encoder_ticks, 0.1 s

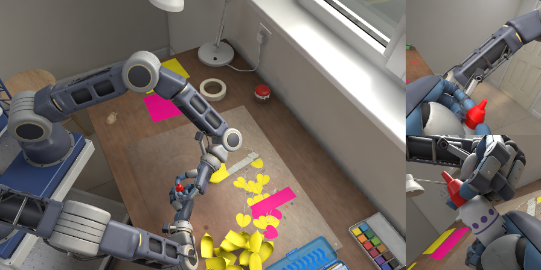R joints 3 72 16 80 -114 -85 118, 636 123 855, -84 54 -5, 54 84 4, 0, tips 11 46 94, 17 31 64, 5 29 63, -7 24 57. L joints 32 65 29 76 38 89 -58, 666 95 912, -78 -53 -32, -54 84 -7, 11, tips 14 -22 91, 15 -55 91, 5 -36 62, -8 -34 55. Torso joints 485. Camera 887 -334 1794, -19 58 -79, 95 31 0
2082,2864,2230,2963,754,1079,3390,0,11,46,94,17,31,64,5,29,63,-7,24,57,2407,2790,2378,2912,2478,3062,1392,11,14,-22,91,15,-55,91,5,-36,62,-8,-34,55,485

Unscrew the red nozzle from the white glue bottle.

2081,2864,2229,2961,754,1079,3393,0,14,63,84,17,29,58,5,29,57,-8,25,55,2408,2789,2378,2919,2478,3058,1389,10,14,-21,91,15,-51,92,5,-37,62,-8,-33,55,485
